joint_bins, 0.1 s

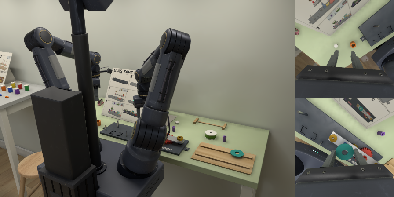R joints -29 22 11 119 -24 55 15, 315 -41 107, 0 0 -100, 65 -76 0, 55. L joints 56 3 52 114 -25 65 -37, 354 297 151, 0 0 -100, -70 -71 0, 38. Torso joints 493. Base. Camera -662 -608 663, 81 46 -37, 48 -87 -2

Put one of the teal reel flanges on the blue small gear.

128 129 127 129 127 126 129 115 128 128 128 128 128 128 128 89 128 128 128 128
